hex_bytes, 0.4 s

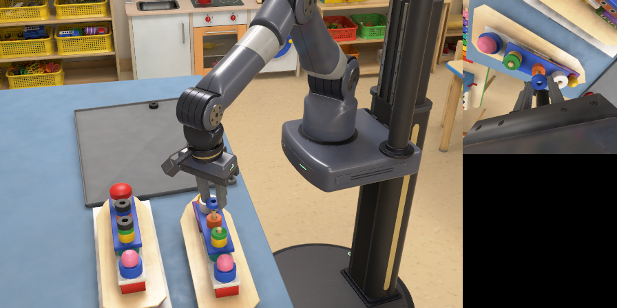R -36 684 971, 9 99 14, -83 0 55, 30. Base. Camera 865, 0 51 86, 100 0 0

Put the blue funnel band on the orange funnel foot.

8137FE894800800800D28800800800
